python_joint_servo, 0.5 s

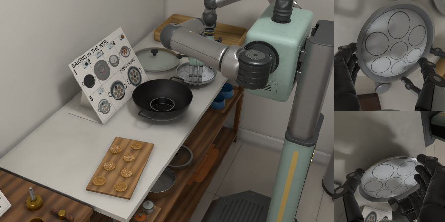R joints 103 66 -121 102 -66 18 -29, 456 -356 66, -10 27 -96, -89 40 21, 105, tips 0 -63 145, 23 60 146, 0 60 146, -23 60 146. L joints 92 -10 -105 84 -55 -6 -66, 460 -236 79, 13 -34 -93, 33 -87 36, 122, tips 0 69 145, 23 -68 146, 0 -70 146, -23 -68 146. Torso joints 746. Base. Camera -202 1440 1150, 35 -72 -59, -89 -45 1
right.servo_j([1.806, 1.153, -2.120, 1.785, -1.150, 0.306, -0.508])
right.gripper.move(0.105)
right.move_thumb(0.000, -0.063, 0.145)
right.move_index(0.023, 0.060, 0.146)
right.move_middle(0.000, 0.060, 0.146)
right.move_ring(-0.023, 0.060, 0.146)
left.servo_j([1.605, -0.179, -1.841, 1.461, -0.961, -0.098, -1.144])
left.gripper.move(0.122)
left.move_thumb(0.000, 0.069, 0.145)
left.move_index(0.023, -0.068, 0.146)
left.move_middle(0.000, -0.070, 0.146)
left.move_ring(-0.023, -0.068, 0.146)
torso.move(0.746)
base.move(0.000, 0.000, 0.000)

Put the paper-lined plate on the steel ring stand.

right.servo_j([1.926, 1.112, -2.067, 1.885, -1.242, 0.368, -0.373])
right.gripper.move(0.089)
right.move_thumb(0.000, -0.055, 0.146)
right.move_index(0.023, 0.059, 0.147)
right.move_middle(0.000, 0.059, 0.147)
right.move_ring(-0.023, 0.059, 0.147)
left.servo_j([1.712, -0.048, -1.746, 1.628, -1.041, -0.049, -1.090])
left.gripper.move(0.107)
left.move_thumb(0.000, 0.070, 0.145)
left.move_index(0.023, -0.066, 0.147)
left.move_middle(0.000, -0.058, 0.149)
left.move_ring(-0.023, -0.066, 0.147)
